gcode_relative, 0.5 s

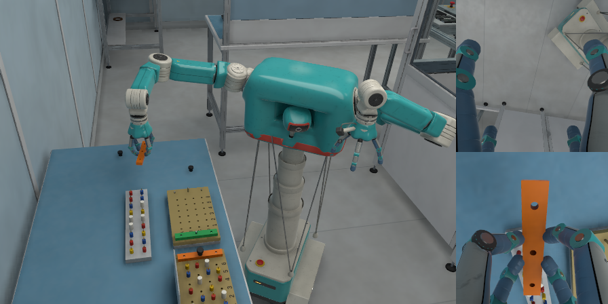R 489 -464 165, -1 0 -100, 37 93 -1, 29, tips 0 -19 122, 24 0 122, 0 23 122, -21 0 122. L 394 273 303, 0 0 -100, 0 -100 0, 126, tips 0 73 123, 73 0 123, 0 -73 123, -73 0 123. Base. Camera 1572 289 1045, -77 -30 -56, -38 92 4

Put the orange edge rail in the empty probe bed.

T1 G91 G1 X-0.9 Y50.0 Z-16.1 A-0.1 B0.0 C-20.0 S14.0
